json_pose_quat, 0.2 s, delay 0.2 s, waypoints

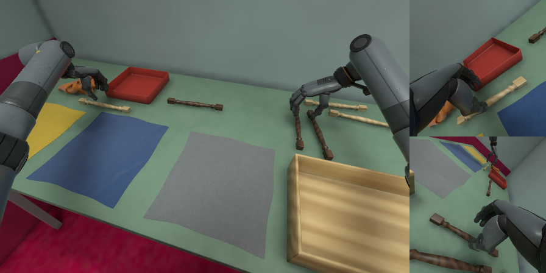R 671 -318 75, 0 1 -100, 27 96 1, 42, tips 17 18 124, 26 76 125, 6 76 125, -15 76 121. L 762 454 74, 7 -4 -100, -97 23 -8, 42, tips 17 -17 124, 26 -76 125, 6 -76 124, -15 -77 121. Base. Head 3 46. Camera 131 4 493, 70 3 -72, 5 -100 0
{"right": {"position": [0.671, -0.318, 0.075], "rotation": [0.003, -0.134, -0.991, -0.006], "gripper": 0.042, "thumb": [0.017, 0.018, 0.124], "index": [0.026, 0.076, 0.125], "middle": [0.006, 0.076, 0.125], "ring": [-0.015, 0.076, 0.121]}, "left": {"position": [0.762, 0.454, 0.074], "rotation": [0.017, -0.618, 0.785, -0.038], "gripper": 0.042, "thumb": [0.017, -0.017, 0.124], "index": [0.026, -0.076, 0.125], "middle": [0.006, -0.076, 0.124], "ring": [-0.015, -0.077, 0.121]}, "base": [0.000, 0.000, 0.000], "head": [0.050, 0.798]}

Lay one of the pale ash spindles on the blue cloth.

{"right": {"position": [0.678, -0.318, 0.067], "rotation": [0.003, -0.112, -0.994, -0.001], "thumb": [0.017, 0.016, 0.124], "index": [0.027, 0.076, 0.125], "ring": [-0.016, 0.076, 0.121]}, "left": {"position": [0.766, 0.455, 0.067], "rotation": [0.020, -0.622, 0.781, -0.040], "index": [0.026, -0.075, 0.124], "ring": [-0.016, -0.077, 0.121]}, "base": [0.000, 0.000, 0.001]}
